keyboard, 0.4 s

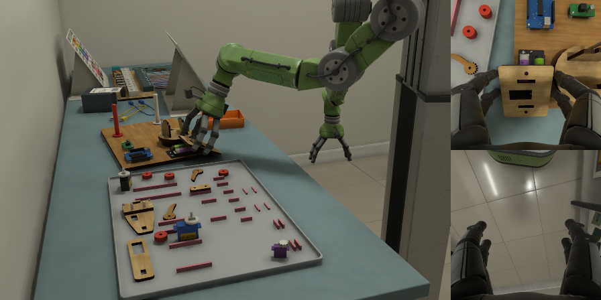R 399 713 1733, 0 100 0, -100 0 -7, 126, tips 18 -74 147, 18 74 147, -18 74 147, -18 -74 147. L -103 448 1235, -45 88 -16, -38 -3 92, 92, tips 18 55 147, 18 -54 147, -18 -54 147, -18 54 147. Base. Camera 1314, -1 36 93, 100 3 0

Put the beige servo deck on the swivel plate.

L> f1 x21 thumb 0 -5 0 index 0 8 0 middle 0 9 0 ring 0 -8 0
